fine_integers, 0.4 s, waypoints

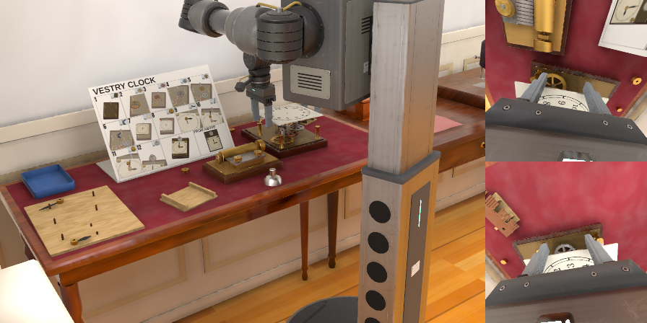R 349 -251 109, -1 -5 -100, -94 34 0, 70. L 413 -72 110, -1 -3 -100, 94 -34 0, 70. Base. Camera -760 1301 738, 62 -68 -39, -75 -66 -5
34871,-25069,10879,17806,-25355,557,7013,41323,-7211,10982,25595,17976,-378,7010,0,0,0

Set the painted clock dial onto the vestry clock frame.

35144,-24500,10690,17798,-25584,442,7005,40785,-8392,10691,25494,17568,-639,6997,1,0,2
